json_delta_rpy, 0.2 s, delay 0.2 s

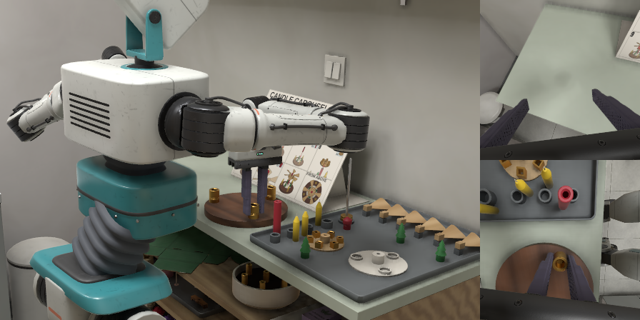R 363 -39 45, 0 0 -100, -96 27 0, 28. L 371 474 159, 47 17 -87, 34 -94 0, 128. Base. Camera -683 -1168 618, 64 72 -28, 75 -66 2

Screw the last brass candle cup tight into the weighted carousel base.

{"right": {"position": {"x": -0.3, "y": -0.3, "z": 0.0}, "rotation": {"roll": 0.0, "pitch": 0.0, "yaw": -23.6}, "grip": 0.20}}
